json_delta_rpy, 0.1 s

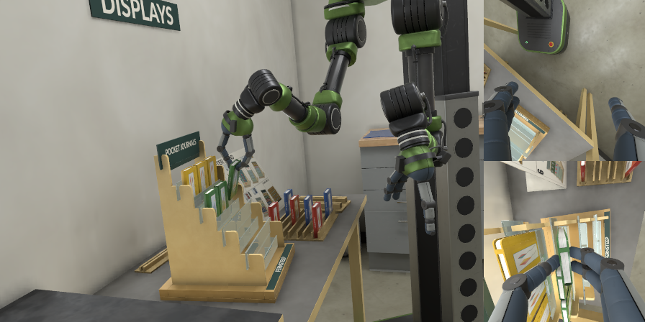R 594 96 302, 14 -18 -97, -86 46 -21, 9, tips 0 -13 145, 12 13 147, -12 14 146. L 281 463 206, 0 -26 -97, 0 97 -26, 126, tips 0 75 145, 12 -74 147, -12 -74 147. Base. Camera 793 1304 504, -18 -97 -16, -97 20 -11

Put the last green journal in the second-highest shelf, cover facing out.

{"right": {"position": {"x": -0.2, "y": 0.6, "z": -2.2}, "grip": 0.00}}
